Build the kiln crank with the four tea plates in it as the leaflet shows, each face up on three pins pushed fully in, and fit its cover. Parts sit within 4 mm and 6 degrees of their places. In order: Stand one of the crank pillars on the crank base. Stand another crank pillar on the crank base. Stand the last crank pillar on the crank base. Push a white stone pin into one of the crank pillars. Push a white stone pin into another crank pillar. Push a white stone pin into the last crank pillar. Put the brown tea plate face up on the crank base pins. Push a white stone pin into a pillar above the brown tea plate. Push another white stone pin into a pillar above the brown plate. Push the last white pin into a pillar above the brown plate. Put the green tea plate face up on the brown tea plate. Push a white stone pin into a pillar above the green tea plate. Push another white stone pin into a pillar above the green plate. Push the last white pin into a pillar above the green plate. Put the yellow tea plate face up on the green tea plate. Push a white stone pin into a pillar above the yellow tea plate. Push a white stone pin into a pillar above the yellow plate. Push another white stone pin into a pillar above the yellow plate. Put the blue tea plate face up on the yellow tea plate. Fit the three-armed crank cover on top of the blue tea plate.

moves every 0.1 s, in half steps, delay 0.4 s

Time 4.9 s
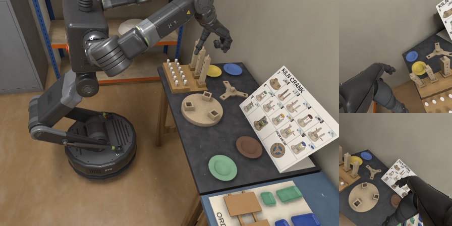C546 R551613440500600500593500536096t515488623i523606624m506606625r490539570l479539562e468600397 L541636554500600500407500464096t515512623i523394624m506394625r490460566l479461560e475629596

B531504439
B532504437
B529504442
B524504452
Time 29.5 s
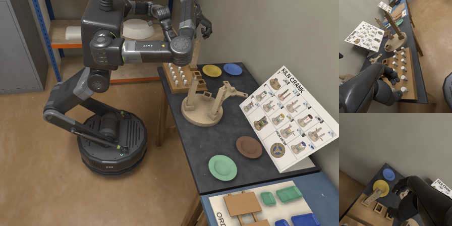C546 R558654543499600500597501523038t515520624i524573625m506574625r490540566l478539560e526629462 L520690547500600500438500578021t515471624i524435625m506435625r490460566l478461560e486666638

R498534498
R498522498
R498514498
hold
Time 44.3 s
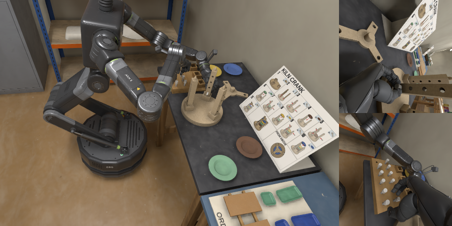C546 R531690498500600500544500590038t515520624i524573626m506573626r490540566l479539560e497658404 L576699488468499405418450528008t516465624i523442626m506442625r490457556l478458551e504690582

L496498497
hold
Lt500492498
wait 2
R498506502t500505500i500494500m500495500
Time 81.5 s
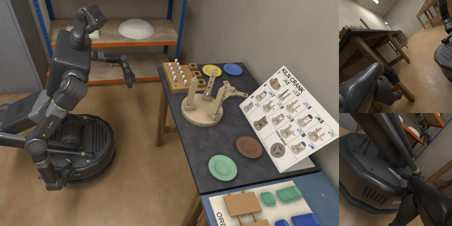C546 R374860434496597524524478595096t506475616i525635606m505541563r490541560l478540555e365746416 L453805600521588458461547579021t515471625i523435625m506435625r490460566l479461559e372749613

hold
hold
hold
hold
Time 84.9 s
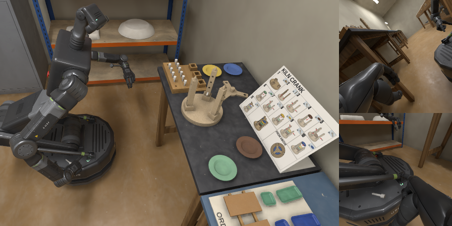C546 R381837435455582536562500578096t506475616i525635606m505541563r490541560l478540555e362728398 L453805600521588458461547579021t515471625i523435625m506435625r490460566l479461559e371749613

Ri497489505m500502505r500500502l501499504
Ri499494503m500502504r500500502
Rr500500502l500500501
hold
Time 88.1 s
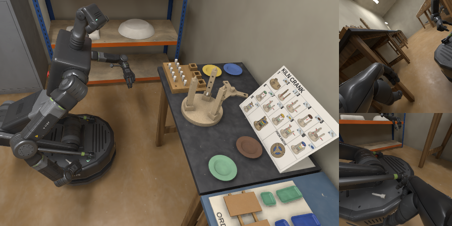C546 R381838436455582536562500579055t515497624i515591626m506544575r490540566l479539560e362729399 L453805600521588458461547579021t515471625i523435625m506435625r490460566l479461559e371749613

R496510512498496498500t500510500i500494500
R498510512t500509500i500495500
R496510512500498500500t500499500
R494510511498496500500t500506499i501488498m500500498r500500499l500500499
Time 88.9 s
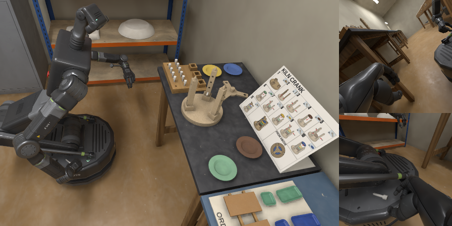C546 R380843441455583532559500581020t515521625i515569626m506544575r490540566l479539560e362733402 L453805600521588458461547579021t515471625i523435625m506435625r490460566l479461559e371749613

R495504509m500501500r501500500e502504500
R495504509
R495504509
R494504511
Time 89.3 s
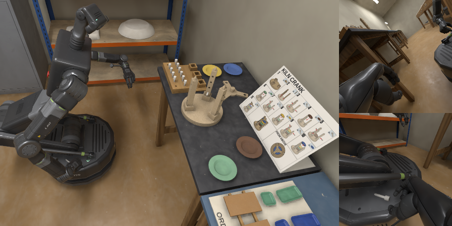C546 R378844444455584531557500582014t515525624i515565625m507543574r490540566l479539560e362734404 L453805600521588458461547579021t515471625i523435625m506435625r490460566l479461559e371749613

R494504511
R497504510
R495504509
R495504509
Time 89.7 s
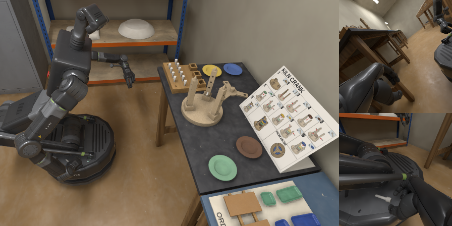C546 R377846446455584531557501582015t515526624i515567625m507544574r490540566l479539560e362735404 L453805600521588458461547579021t515471625i523435625m506435625r490460566l479461559e371749613

R497504506
R499502504
R500500502
hold
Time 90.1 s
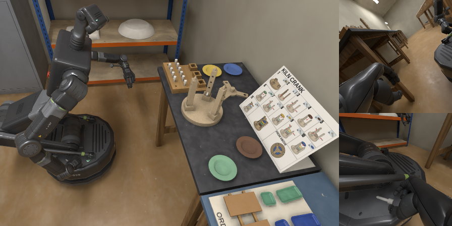C546 R376847448455584531558501582015t515526624i515567625m507544575r491540566l479539560e362736406 L453805600521588458461547579021t515471625i523435625m506435625r490460566l479461559e371749613

hold
R500500500
R500504500
R502508498
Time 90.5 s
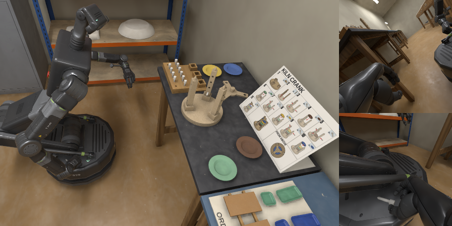C546 R376848449455584531557501582015t515526624i515567625m507544575r491540566l479539560e362737407 L453805600521588458461547579021t515471625i523435625m506435625r490460566l479461559e371749613

R504510499
R502510498
R500510498500502498500
hold
R500502500
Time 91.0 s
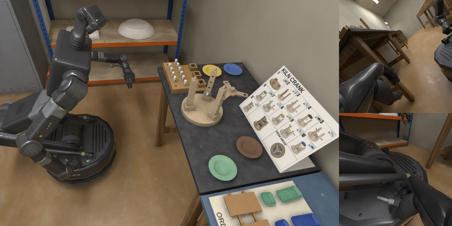C546 R376849449455584531557500582015t515526624i515567625m507544575r491540566l479539560e362738407 L453805600521588457461547579021t515471625i523435625m506435625r490460566l479461559e371749613

hold
R500500500
hold
hold
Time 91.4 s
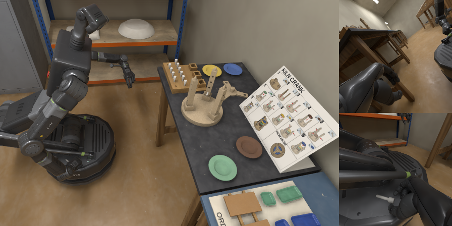C546 R376851449456584532558500581015t515526624i515567625m507544575r491540566l479539560e362739409 L453805600521588457461547579021t515471625i523435625m506435625r490460566l479461559e371749613

hold
Re494504511
R502500500e481508534
Re474514553
Re473516559
Re479518562
Re483518564
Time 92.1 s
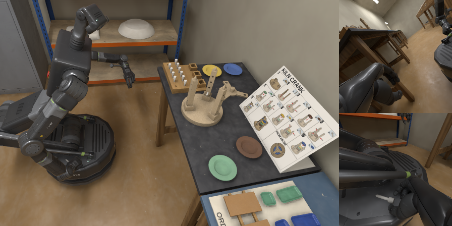C546 R376851449456584532558500581015t515526624i515567625m507544575r491540566l479539560e362740410 L453805600521588458461547579021t515471625i523435625m506435625r490460566l479461559e371749613

R498498500
hold
hold
hold
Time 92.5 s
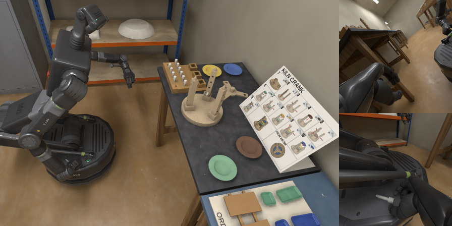C546 R376851449456584532558500581015t515526624i515567625m507544575r491540566l479539560e357743422 L453805600521588457461547579021t515471625i523435625m506435625r490460566l479461559e371749613

R500500500
R498498502500500498500
R493498503499502494500e492492497
R492498503499502494500e491488495
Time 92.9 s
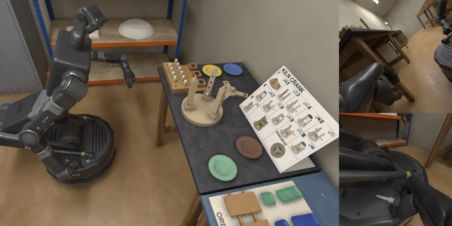C546 R376851449456584532558500581015t515526624i515567625m507544575r491540566l479539560e355744427 L453805600521588457461547579021t515471625i523435625m506435625r490460566l479461559e371749613

R494500501499502496500
R498500500
hold
hold
hold
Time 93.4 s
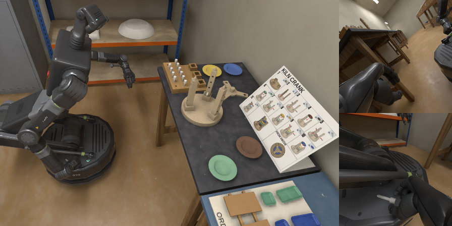C546 R375851449459586531559499581015t515526624i515567625m507544575r491540566l479539560e354743426 L453805600521588457461547579021t515471625i523435625m506435625r490460566l479461559e371749613

Rt500505500i500496500
hold
Rt500505500i500495500
Rt500504500i500495500
Rt500504500i500495500
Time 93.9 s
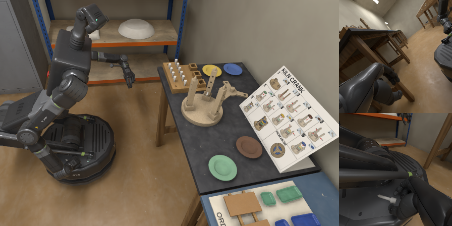C546 R375851449460586531559498581014t515526624i515567625m507544575r491540566l479539560e354742426 L453805600521588457461547579021t515471625i523435625m506435625r490460566l479461559e371749613

Rt500504500i501495500
Rt500504500
Rt500502499i500497499l500500499
Rt501506497i501493497m500500498r500501498l500500498
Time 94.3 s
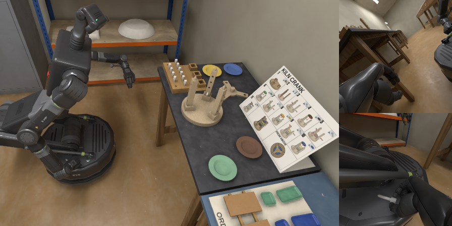C546 R375851449460586531559498580005t515532624i515561626m507544575r491540566l479539560e354742426 L453805600521588457461547579021t515471625i523435625m506435625r490460566l479461559e371749613

Rt501510496i502490496m500500497r500500497l501500497
Rm500500497
Rm500500497r500500497l501501497
Rm500500497r500500497
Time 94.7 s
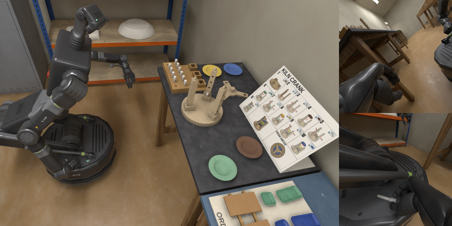C546 R375851449460586531559498580002t515534624i516559626m507544574r491540566l479539559e354742426 L453805600521588457461547579021t515471625i523435625m506435625r490460566l479461559e371749613

Rm500500497l500500498
Rm500500497r499500497l500500498
Ri500491497m500500497l500500498
Rm500500497r500501497l500501498
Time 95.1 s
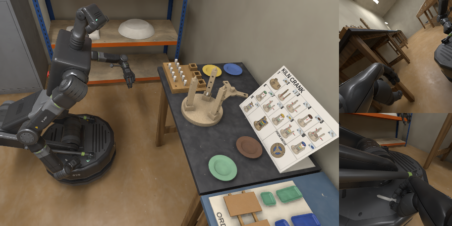C546 R375851449460586531559498580000t516536623i517557625m507544571r491540562l479540556e354742426 L453805600521588457461547579021t515471625i523435625m506435625r490460566l479461559e371749613

hold
Rm500500497r500501498l500501498
R500498500e501496490
R500494500e500492484
R500492500i501493498m500501499r499502499l500501499e498490484
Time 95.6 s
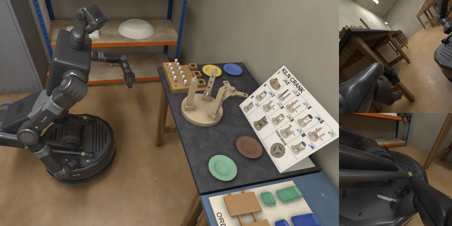C546 R375851450460586531559498580000t516536623i516557625m507544566r490541558l479540553e354742426 L453805600521588457461547579021t515471625i523435625m506435625r490460566l479461559e371749613

R500492498t499502500i500498500m500500501r500502500l500500501e498492484
R500490500m500500502r500501502e498492486
R502490500t499501500i500498499l501499502e500492488
Rt500504499i501496498r500500501l501500501
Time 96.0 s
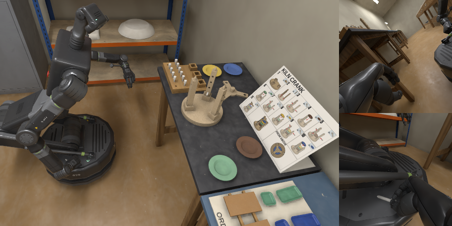C546 R375850450460586531559498581000t516539622i517553624m507544563r490541556l478541551e354741425 L453805600521588457461547579021t515471625i523435625m506435625r490460566l479461559e372749613

R498496500t500500502i500500502m499499510r500498508l501498507
Ri500501502
Rt500501501i500498501
Rt500501499
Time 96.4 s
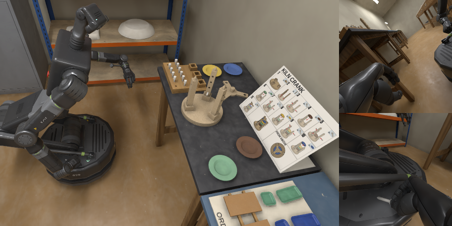C546 R375848449460586531559498581000t516540623i517552624m507544565r490543558l478541553e353739421 L453805600521588457461547579021t515471625i523435625m506435625r490460566l479461559e372749613

Rt500506498i501493498m500500499
R500500498500506500500t501510497i502489496m500500497r500500497l500500498
R501500494500512502500t501511497i502488496l501500497
R499498490502518502500t500504499i500496499m500500497r500500497e497494495
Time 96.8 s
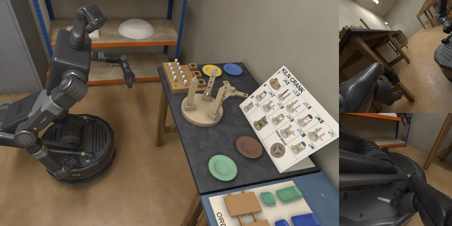C546 R375848449460586531559498580000t515540625i517553626m506543575r490541566l479539559e353739421 L453805600521588457461547579021t515471625i523435625m506435625r490460566l479461559e372749612

R502498488502524502500m501500497r500500497l501500497e497492492
R502498486500526502500m501500497l500501498e494492499
R500500488500526502500m500500497r500501498e493492503
R499500492500518502500i501496499e496494499
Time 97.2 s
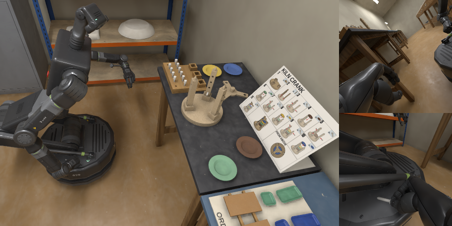C546 R375848449461586534564499577000t515541624i517551626m506543572r490541563l479539557e353739422 L453805600521588457461547579021t515471625i523435625m506435625r490460566l479461559e372749612

R501500494500510502500e499494496
hold
R500498500502502500500m500500501
Rt500504498
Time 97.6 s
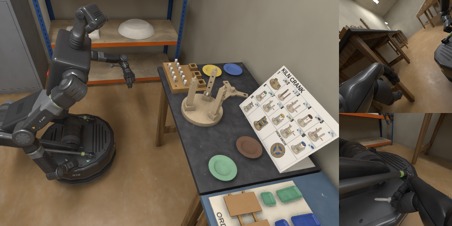C546 R375848447467585541577500563000t515540624i517551626m506544568r490541560l479540555e352737421 L453805600521588457461547579021t515471625i523435625m506435625r490460566l479461559e372749613

R500500500500500500500
Rt500501499i500499499
Rt500486503i499515503m500500502r500500502l500500501
Rt499464503i498537503m500500504r500499504l500500502
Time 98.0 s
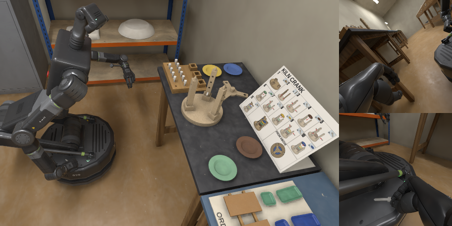C546 R375848446468585542579500561000t515540624i517551626m506543568r490541560l479540555e352737421 L453805600521588457461547579021t515471625i523435625m506435625r490460566l479461559e372749612

Rt501455500i499550499m500500505r500499505
Rt501464496m500500504r500499503l500500502
Rt501479495i500518496r500500502
Ri500510497l500500502
hold
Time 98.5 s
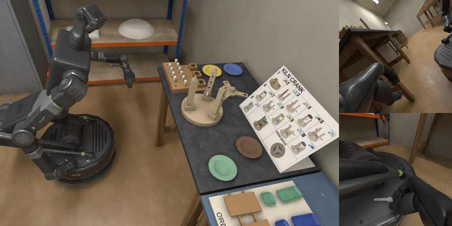C546 R375848446468585542579500561015t514525627i516566629m506543570r490541562l479540556e352737421 L453805600521588457461547579021t515471625i523435625m506435625r490460566l479461559e372749612

Rt500499500
Rt505498500i503503499
Rt504493497i503502499
Rt504488495i503502499
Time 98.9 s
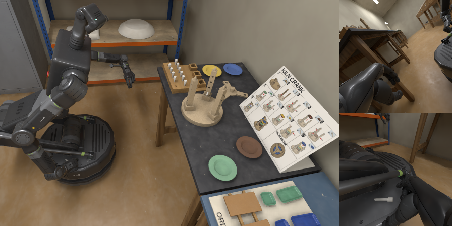C546 R375848446468585542579500561068t515488623i516600626m506543574r491540566l479540558e352737421 L453805600521588457461547579021t515471625i523435625m506435625r490460566l479461559e372749612

Rt502489495i503502499
Rt501492496i503502499
Rt501495497i503502499
hold
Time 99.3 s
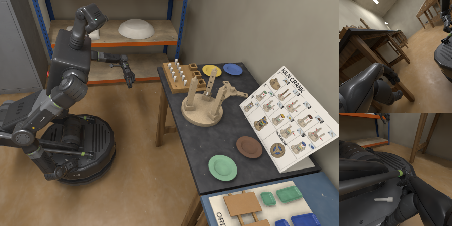C546 R375848446468585542579500561075t519484622i518604624m506543574r491540566l479540559e352737421 L453805600521588457461547579021t515471625i523435625m506435625r490460566l479461559e372749612

Ri501502499
hold
hold
Ri500506498
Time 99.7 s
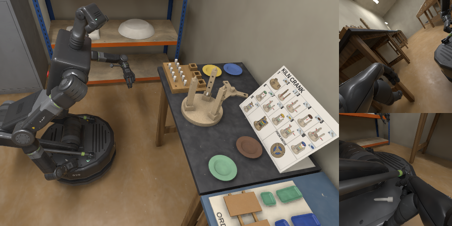C546 R375848446468585542579500561086t521471616i522601626m506543574r491540566l479540559e352737421 L453805600521588457461547579021t515471625i523435625m506435625r490460566l479461559e372749612

R500500502
hold
R499502504i501506498
R499502504i501506498
R499502504i501506498
R499502504i500506497
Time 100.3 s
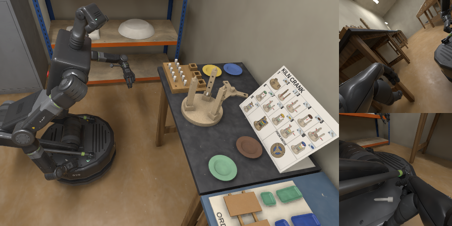C546 R375848446468585542579500561087t521471615i522603625m506543574r491540566l479540559e352737421 L453805600521588457461547579021t515471625i523435625m506435625r490460566l479461559e372749612

R499502504i500506497
R499502504
R499502504i500506497
R499502504
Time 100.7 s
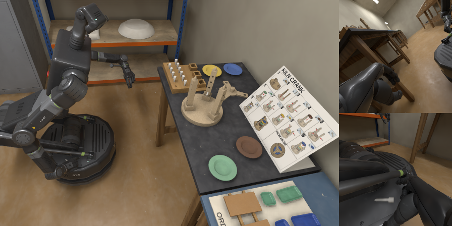C546 R375849447468585542579500561090t521471615i523609623m506543574r491540566l479540559e352737421 L453805600521588457461547579021t515471625i523435625m506435625r490460566l479461559e372749612

R501502504i501506497
R501502504
R499502504i501506497
Ri500506497
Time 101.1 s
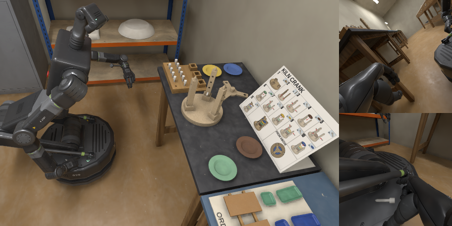C546 R374849448468585542579500561091t521471615i522611622m506543574r491540566l479540559e352738422 L453805600521588457461547579021t515471625i523435625m506435625r490460566l479461559e372749612

R500502502
Ri500505497
R502500502i501505497
Ri501505497
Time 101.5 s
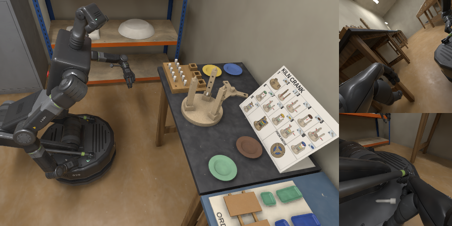C546 R374850449468585542579500561093t521471615i523615620m506543574r491540566l479540559e352738423 L453805600521588457461547579021t515471625i523435625m506435625r490460566l479461559e372749612

Ri500505497
Ri500505497
hold
R500500500
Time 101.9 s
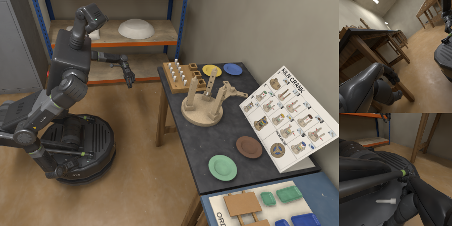C546 R374850450468585542579500561096t521471615i523621617m506543574r491540566l479540559e352739423 L453805600521588457461547579021t515471625i523435625m506435625r490460566l479461559e372749612

R500502500
R500504500
R500506500
R498508500
R500508500
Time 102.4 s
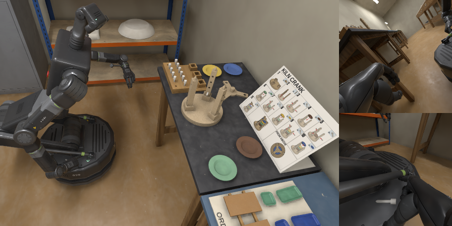C546 R374850450468585542579500561096t521471615i524625614m506543574r491540566l479540559e352739423 L453805600521588457461547579021t515471625i523435625m506435625r490460566l479461559e372749612

R500506500
hold
hold
hold
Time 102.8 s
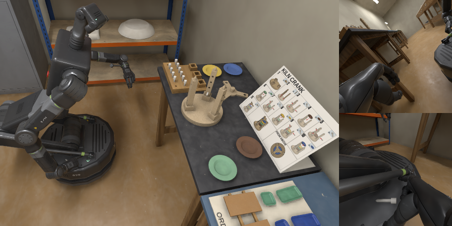C546 R374852450468585542579500561096t521471615i524625614m506543574r491540566l479540559e353740424 L453805600521588457461547579021t515471625i523435625m506435625r490460566l479461559e372749612

Rt494522509i491475511l500499501
Rt494527509i491470511
Rt495524507i494475508
Rt499516502i499490501
Ri500496499
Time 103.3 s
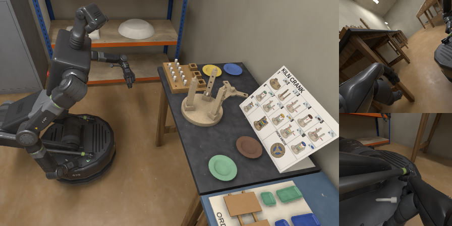C546 R374853450468585542579500561096t521471615i524625614m506543574r491540566l479540559e354741424 L453805600521588457461547579021t515471625i523435625m506435625r490460566l479461559e372749612

Ri500498498
hold
Rt499504498i500494499
Rt499510500i500489500
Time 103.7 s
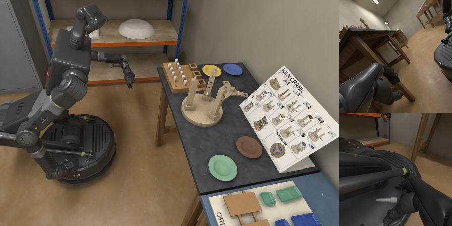C546 R374852450468585542579500561054t515499624i515592627m506543574r491540566l478539560e354741424 L453805600521588457461547579021t515471625i523435625m506435625r490460566l479461559e372749612

Rt499512500i500488500
Rt498512500i499488500
Rt498510500i499488500
Rt498510500i499488500
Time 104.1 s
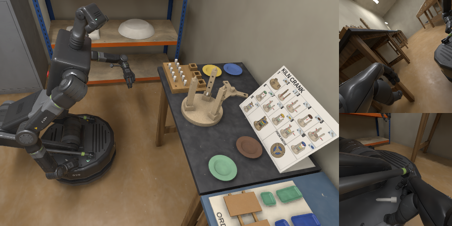C546 R374852450468585542579500561049t516502624i515590625m506543574r491540566l478539560e353740424 L453805600521588457461547579021t515471625i523435625m506435625r490460566l479461559e372749612

Rt499509500i500488500
Rt499510500i500493500
Rt499503499i500496499
Rt499505499i500491498m500500499r500500499l500500499
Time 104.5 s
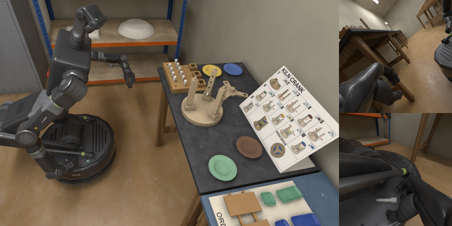C546 R374852450468585542579500561032t516514625i515578626m506543574r491540566l478539560e353740424 L453805600521588457461547579021t515471625i523435625m506435625r490460566l479461559e372749612

Rt499502499i500495499m500501500r499500500l501500500
Rt499504500m500501500
Rm500500501r500500501
Rt498504500
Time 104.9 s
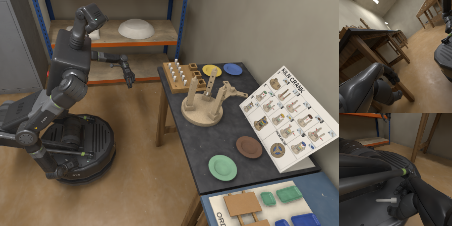C546 R374852450468585542579499561020t516522625i515571626m506543574r491540566l478539560e353740424 L453805600521588457461547579021t515471625i523435625m506435625r490460566l479461559e372749612

Rt499503499i500498499
Rt499509498i501492498m500500497r500500498l500501498
R502502500500502500500t499502499i500501500m500500499r499500500l500501500
Rt499506499i500498500m500500499r500500499l500500499
R502500500500500500500t499509498i500494498m500500497r500500497l500500498
Rt499512497i501490497
